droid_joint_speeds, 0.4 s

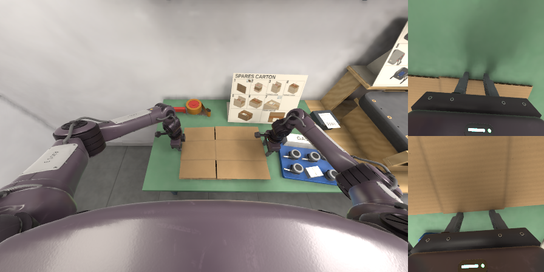R joints 34 45 -41 69 -78 -37 5, 482 -358 782, 0 -4 -100, 100 -2 0, 60. L joints 63 26 -91 67 -67 -15 37, 508 141 773, -1 -4 -100, 100 -1 -1, 34. Torso joints 791. Base. Head 0 57. Camera 125 -1 1488, 54 0 -84, 0 -100 0

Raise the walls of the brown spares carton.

[0.30, 0.22, -0.34, 0.29, -0.19, 0.27, 0.40, 0.46, 0.00, 0.03, 0.00, 0.01, 0.00, 0.01, -0.02, 0.69, 0.000, 0.000, 0.000, 0.000, 0.00, 0.00]
